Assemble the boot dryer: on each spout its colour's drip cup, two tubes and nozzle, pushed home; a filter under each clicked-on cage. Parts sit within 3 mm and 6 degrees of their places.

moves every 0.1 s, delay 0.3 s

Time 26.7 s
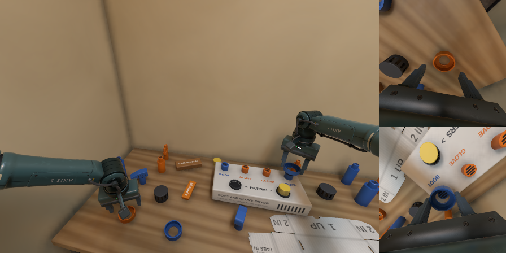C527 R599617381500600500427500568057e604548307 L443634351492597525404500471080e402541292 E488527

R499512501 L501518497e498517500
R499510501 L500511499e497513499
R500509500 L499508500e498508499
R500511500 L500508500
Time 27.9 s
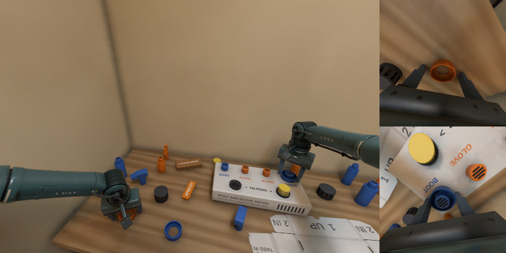C527 R599627381500600500427500568057e602553309 L443643350492597525404500471080e402548293 E488527

hold
hold
hold
hold
L500500500500500500496
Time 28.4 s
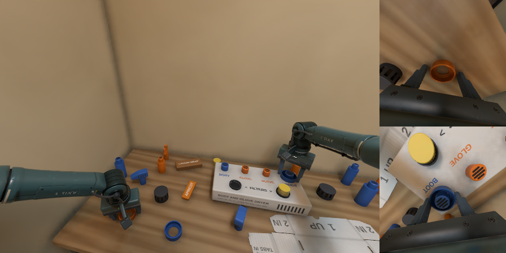C527 R599627381500600501427499568057e602553309 L443642350492597525404500471069e402548293 E488527

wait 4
E502508
E507527
E513549
E515557
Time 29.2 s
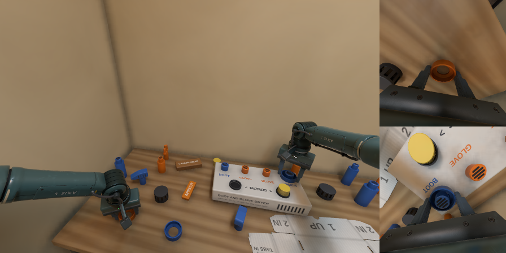C527 R599627381500600501427499568057e602553309 L443642350492597525404500471057e401548293 E488527

E511544
hold
hold
hold
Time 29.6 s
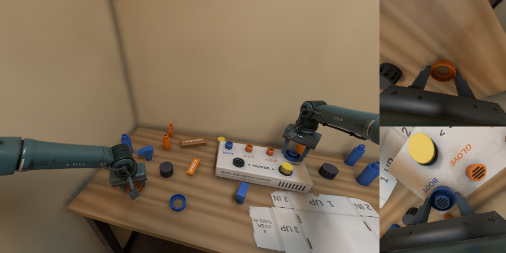C536 R605624378500600501429499571057e605550305 L447640353493597525403500475057e404546297 E491536

hold
hold
hold
R500502500500500499515
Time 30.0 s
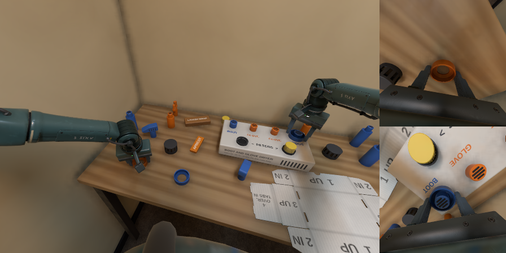C541 R608623376500600501431499572057e606549303 L450638354494597525403500476057e405544299 E492541

hold
R500502500
hold
L500499501
R500496500 L500493501
R501491500500500501500 L501484503500501500500
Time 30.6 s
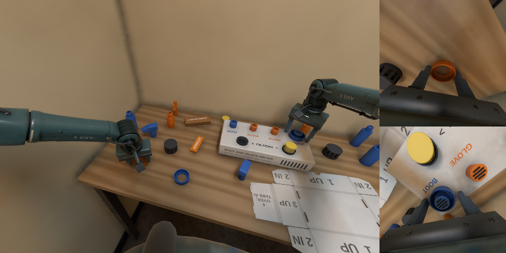C541 R608623376501600501431500572072e606549303 L450638354494597525403500477057e405544299 E492541

R502484499500499501500 L505471510500504500500
R503479497500498500500 L510461520500508500500
R508475490500495500500 L514456529500511500500
R515474482500491500500 L515456533500513500500
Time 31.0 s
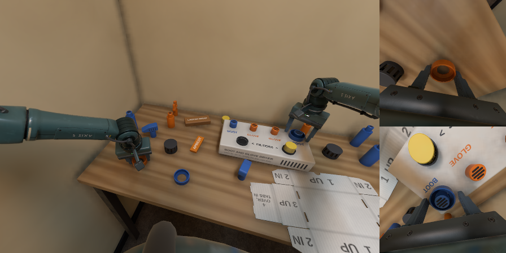C541 R608622376500600500431500572072e607548303 L450635355494597525403500477057e405542299 E492541

R520477477499489500500 L516458533500514500500
R519481477499489500500 L515462530500513500500
R515487482499491500500 L511472523500509500500
R510491488500494500500 L507482515501506500500
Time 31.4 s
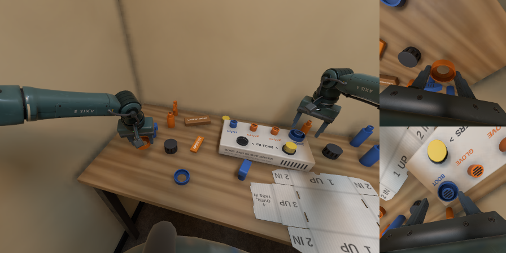C541 R611612372500600501426500567072e612544297 L455618365498597526400500491057e409537300 E492541

R505496494500497500500 L503492508
hold
R500500500
hold
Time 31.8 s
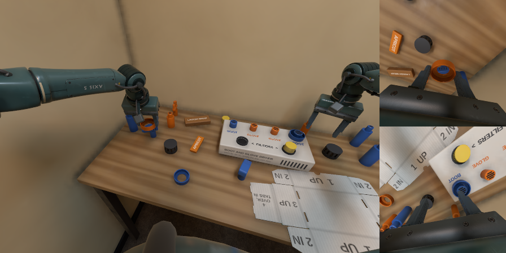C541 R618606364500600501418500557072e618542290 L460606375501597526400500506057e415535303 E492541

hold
B501500497
B507499487
B515497472
B524494457
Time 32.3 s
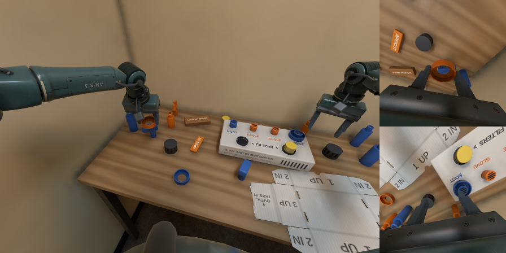C541 R618605364500600500417500556072e619542289 L460605376502596526400500506057e415535303 E492541

B531492444
B537491434
B540491428
B541490425
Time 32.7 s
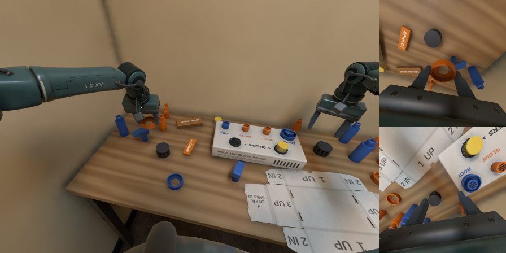C541 R618605364500600500417500556072e619542289 L460605376502596526400500506057e415535303 E492541

B540490427
B537490433
B531492442
B525494453
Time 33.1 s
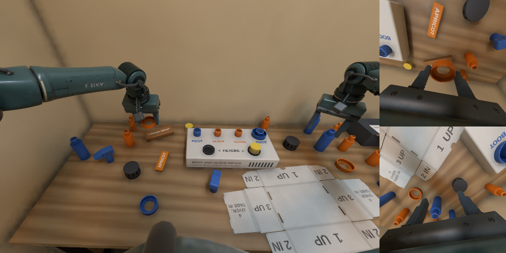C541 R618605364500600500417500556072e619542289 L460605376502597526400500506057e416535303 E492541

B517496469
B509498484
hold
hold
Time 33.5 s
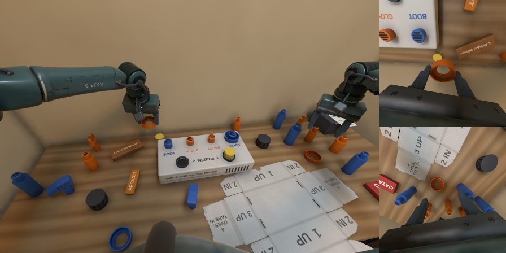C541 R618606364500600500417500556072e618542289 L460605376501597526400500506057e415535302 E492541

hold
hold
hold
hold
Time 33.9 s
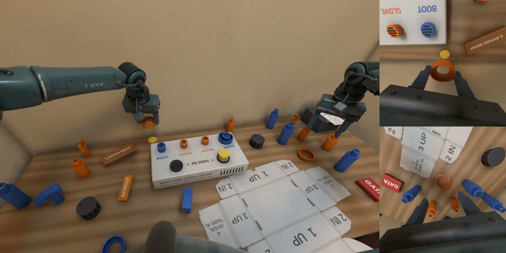C541 R618605364500600500417500556072e619542289 L460605376502596526400500506057e415535303 E492541

R499505498 L506501498
R498509497500500500508 L515503495
R499512496 L529506490
R499510497 L539508486
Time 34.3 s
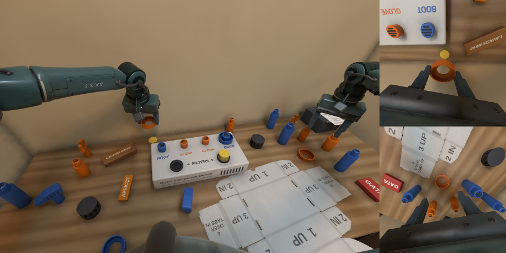C541 R618605364500600500417500556072e619542289 L460605376502596526400500506057e415535303 E492541

R499506498 L546509484
L548509483
L546509484
L541508485
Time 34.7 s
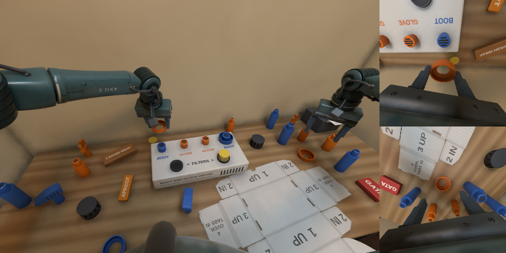C541 R617610362500600500417500556080e619543288 L473608371501596526400500506057e420535304 E492541

L530506489
L519504493
L508502498
L503500500500501500500
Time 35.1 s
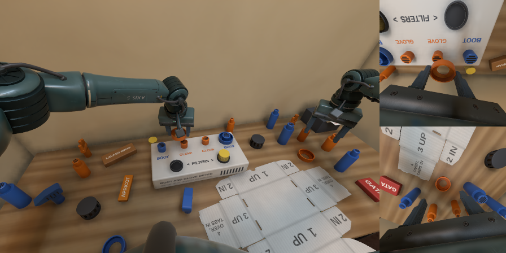C541 R617610362500600500417500556080e619543288 L491611365501596526400500506057e432536307 E492541

L500499500
hold
R500503500 L499500500
R499513500 L499504499
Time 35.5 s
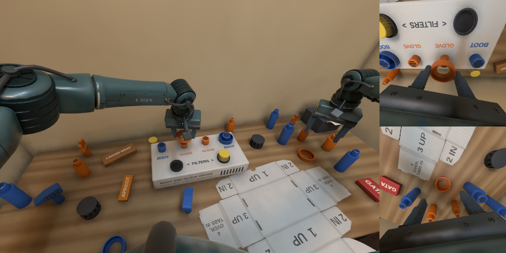C541 R617610362500600500417500556080e619543288 L494612364502596526400500507057e435537307 E492541

R498524500 L499507498
R499536500 L499509498
R500544500 L499508498
R501548499 L499509499
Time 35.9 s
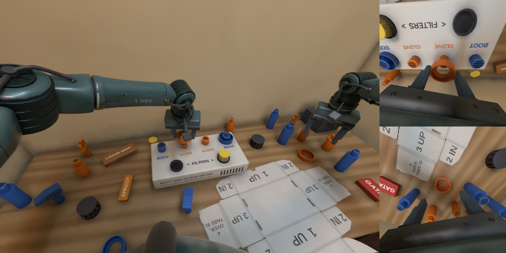C541 R617613363500600500417500556080e619543288 L494613363502596526400500507057e435537307 E492541

R500545500 L500510500
R500532500 L500511500
R500516500 L500510500
R500505500 L499510500
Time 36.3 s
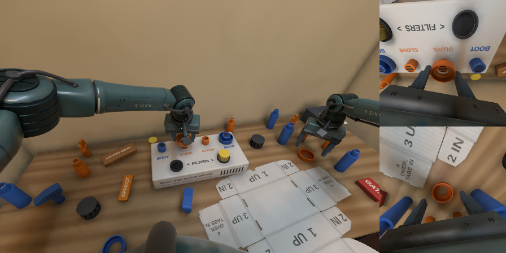C541 R617632362500600500417500556080e617549292 L494616363502596526400500507057e435538307 E492541

L500510500
L500510499
L500508499
L500504500
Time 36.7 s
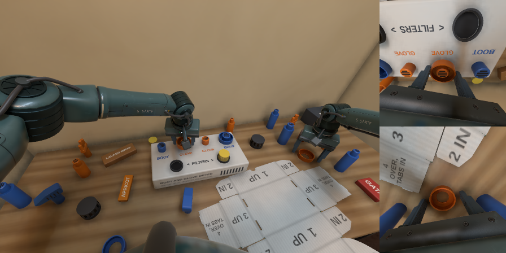C541 R617638363500600500417500556080e615553294 L494621363502596526400500507057e435541308 E492541

hold
hold
R500501500500500500475
hold
hold
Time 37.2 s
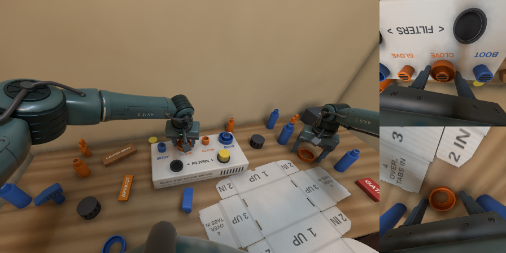C541 R617638363500600500417500556080e615553294 L494623363502596527400500507057e436543308 E492541

hold
hold
R500500500500500500495
hold
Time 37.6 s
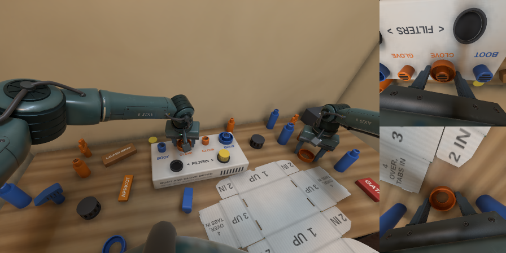C541 R617638363500600500417500556058e615553294 L494623363502596527400500507057e436543308 E492541

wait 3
L500503500499500501515
hold
L500501500500500500500
hold
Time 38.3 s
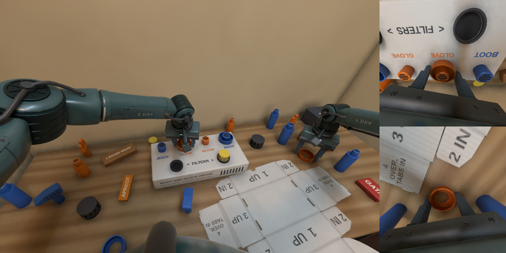C541 R617638362500600501417500556057e615553293 L494623363502596526400500507058e436543308 E492541

R500496500 L500498500
R498488500 L500492501
R489479500 L498484502
R474473501 L495478503500499500500
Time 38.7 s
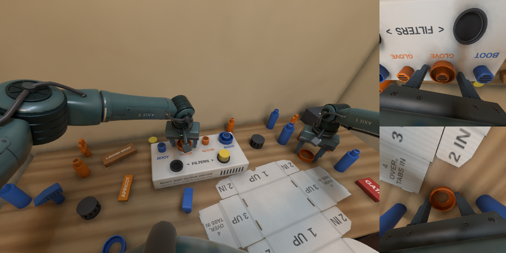C541 R617638362500600500417500556057e615553293 L494623363502597526400500507072e436543308 E492541

R461473502e501486500 L486476507500497500500
R451476503e496487506 L474477513500494500500e485483496
R446480504e492490510 L463486518500492500500e482489496
R444483504e489492515 L457501521500491500500
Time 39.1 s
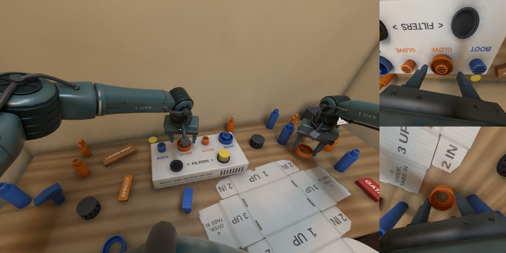C541 R610629363500600501417500556057e617550292 L492617364501597526400500506072e434540307 E492541

R445485504 L457517520500491500488
R444485503 L457525521500491500500
R444485503 L462528519500492500500
R444485504 L466530516500493500500
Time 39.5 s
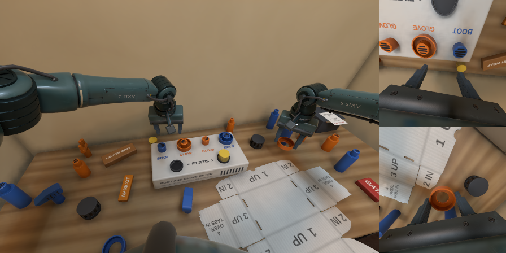C541 R588621364500600500417500556057e614545295 L477613371498597526400500495072e428536306 E492541

R444485504 L475525512500495500500
R444485503 L483517508500496500500
R444487503 L492509504
R443489503e466493522
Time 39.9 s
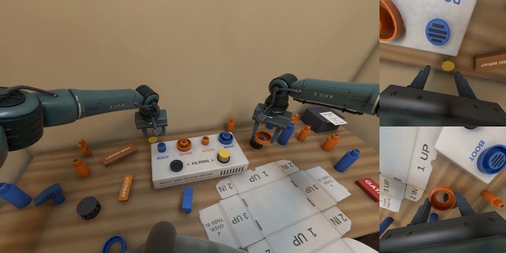C541 R564614365500600500417500556057e607543303 L462625379496597525401500483060e425545306 E492541

R443493503e462494522
R443497504 L500500500
R444503503
R449508503
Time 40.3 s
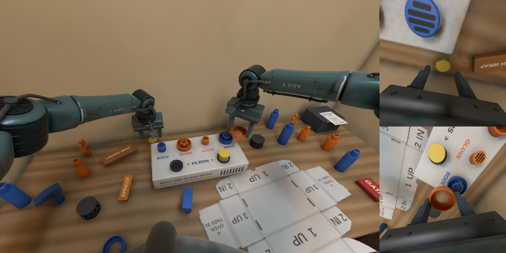C541 R541609366501600500417501556057e594540312 L459628380495597525402500481060e425549306 E492541

R459510502 L500500500
R472509502
R485506501
R494503500
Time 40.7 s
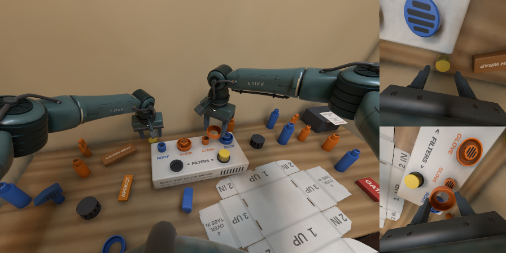C541 R518611367500600499417501556057e577541320 L459628380495597525402500481060e425549306 E492541

R499501500
hold
hold
R501502499 L501506500
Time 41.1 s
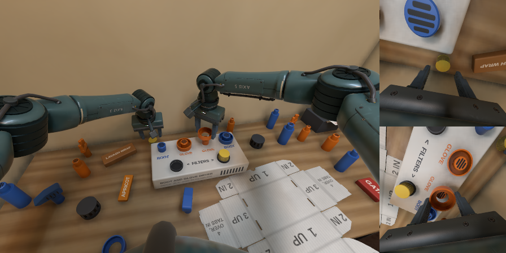C541 R513613368500600500417500556057e570543322 L459628380495597525402500481060e425549306 E492541

R502504498 L501512501
R502506498 L501515500
R501506498 L500512500
R500507499 L500511500
R500508500 L500509500500500500475
R500510500 L500506500
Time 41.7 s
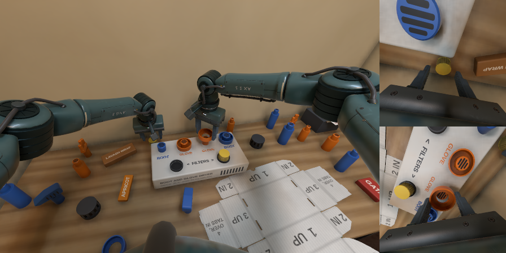C541 R513614367500600500417500556057e571544322 L459632380495597525402500481060e426551306 E492541

R500511500 L500502500
R500511500
R500510500
R500509500
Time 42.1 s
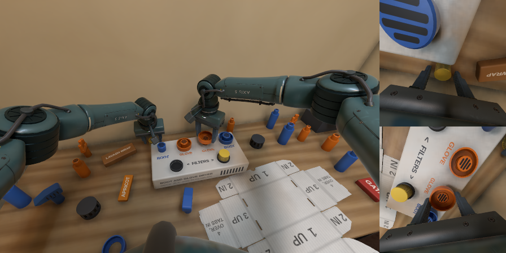C541 R513618367500600500417500556057e571545322 L459636380495597525402500481050e427554306 E492541

R500507500
R500504500
hold
hold
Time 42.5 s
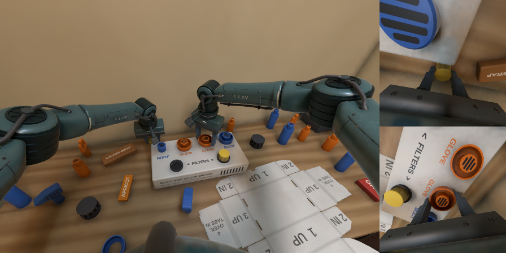C541 R513622367500600500417500556057e570548322 L459636380495597525402500481037e427554306 E492541

R500503499500500500515
hold
R500502500
hold
R500497501 L500496500
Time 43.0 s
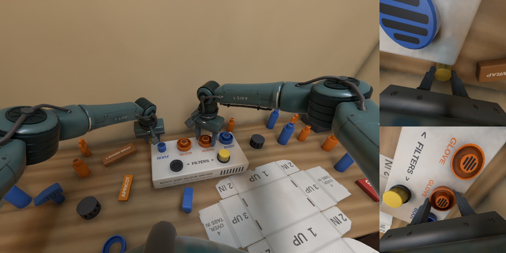C541 R513623367500600500417500556060e570548322 L459636380495597525402500481037e427554306 E492541

R500492501 L500489500
R503483501 L502478497
R508475500 L506466492
R520473501501501499500 L510457487
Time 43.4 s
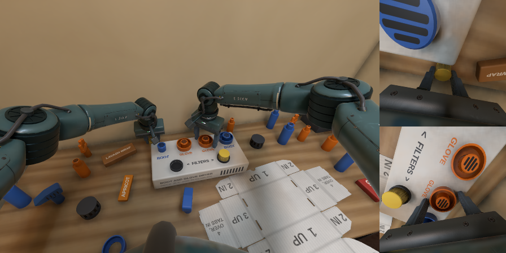C541 R513623367500600500417500556072e570548322 L459635380495597525402500481037e427554306 E492541

R535476502502502498500 L513455482
R548482503503503498500e535483488 L517458476
R555489503503504498500e538488485 L522464470
R557495502503503497487 L526476465
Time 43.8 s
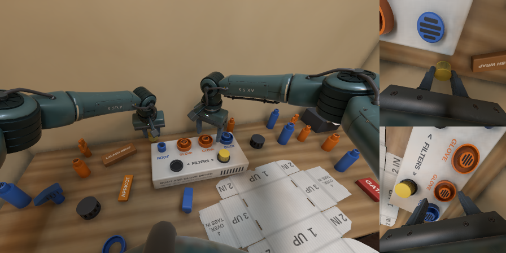C541 R517614367501600500417500556072e574544321 L461623377495597525402500481037e423544306 E492541

R558497502503503497500 L529487461
R557497503503503497500 L530499458e504485498
R558496503504503497500 L530507458e511489501
R558497503504503497500 L528514461e511496502
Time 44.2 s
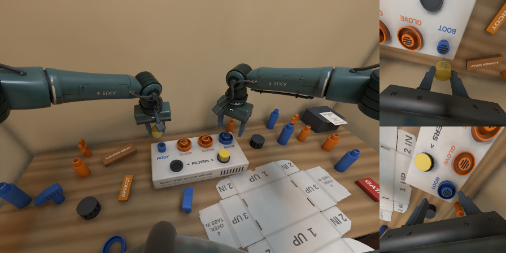C541 R539609368504600505420500560071e590539315 L470608365495597525402500481037e419532304 E492541

R558497502503504497500 L525518466
R557497502503504497500 L519518473
R557496503503503497500 L513513482
R558497503503503497500 L507507490
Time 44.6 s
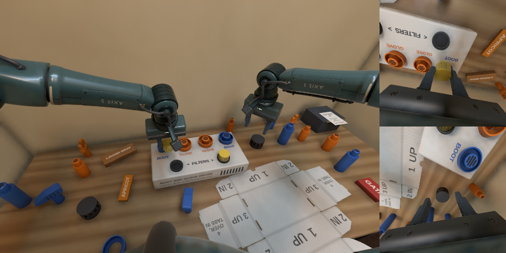C541 R563607369508599510423500563059e603538306 L482610348495597525402500481037e422528304 E492541

R557496503503503497500 L503503496
R558497502503503496500
R557497502503503496500e511499486
R558500502503504497500
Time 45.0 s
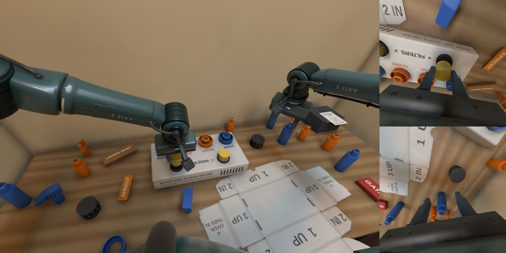C541 R587606371512598514426500567059e613539297 L488615340495597525402500481037e426529305 E492541

R557502502503504497500
R558505502503503496500
R557506503503503496500
R555511502503503497500
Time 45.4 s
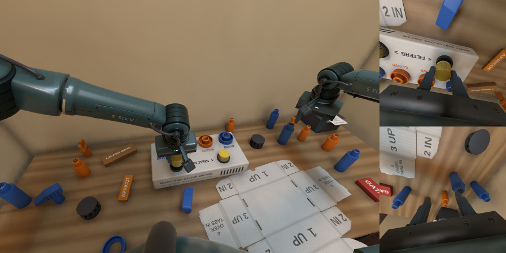C541 R611605372518597518429500571059e618540290 L488616339495597525402500481037e426529305 E492541

R549516502503503497500
R537517501502502497500
R523514501502501498500
R512509501
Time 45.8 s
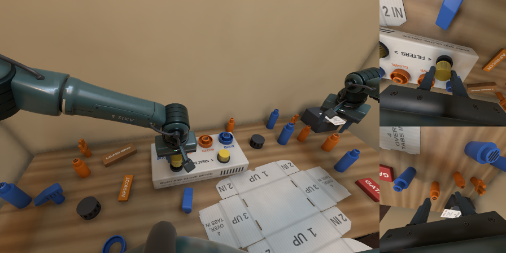C541 R635608373523595521433500574059e619542288 L488616339495597525402500481037e426529305 E492541

R505504500
hold
hold
R501503502 L499504500
